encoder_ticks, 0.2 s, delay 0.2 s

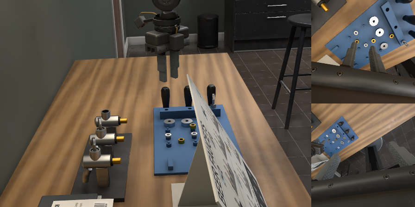R joints 150 -9 -132 96 -29 53 -157, 456 20 511, 0 0 -100, 0 -100 0, 110. L joints 91 49 -112 119 -71 -10 131, 426 323 181, 0 0 -100, -47 -88 0, 28. Torso joints 908. Camera 67 1291 552, 35 -85 -40, -93 -36 -5
3750,1946,550,3139,1718,2655,259,110,3081,2603,776,3405,1240,1935,3536,28,908

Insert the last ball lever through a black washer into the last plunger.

3751,1947,550,3140,1718,2655,258,110,3039,2450,756,3505,1238,1853,3771,28,907
